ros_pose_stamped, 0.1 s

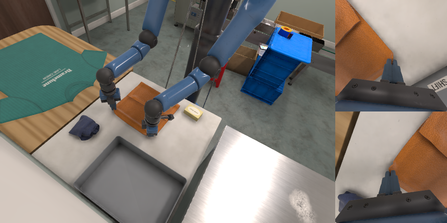R 537 -232 27, -2 3 -100, -68 73 4, 3. L 562 29 27, -3 -3 -100, 81 58 -4, 4. Base. Camera 932 242 800, -56 -22 -80, -50 86 11
right_pose: {position: {x: 0.5366, y: -0.2316, z: 0.0273}, orientation: {x: 0.368, y: -0.929, z: -0.019, w: 0.004}}
right_gripper: {position: 0.0028}
left_pose: {position: {x: 0.5620, y: 0.0290, z: 0.0272}, orientation: {x: -0.456, y: -0.890, z: 0.022, w: 0.006}}
left_gripper: {position: 0.0035}
base: {forward: 0.0000, left: 0.0000, turn_left: 0.000}

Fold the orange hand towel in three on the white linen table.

right_pose: {position: {x: 0.5101, y: -0.2271, z: 0.0610}, orientation: {x: 0.432, y: -0.902, z: -0.001, w: 0.003}}
right_gripper: {position: 0.0001}
left_pose: {position: {x: 0.5354, y: 0.0296, z: 0.0598}, orientation: {x: -0.514, y: -0.858, z: 0.003, w: 0.002}}
left_gripper: {position: 0.0009}
base: {forward: -0.0001, left: 0.0000, turn_left: 0.000}
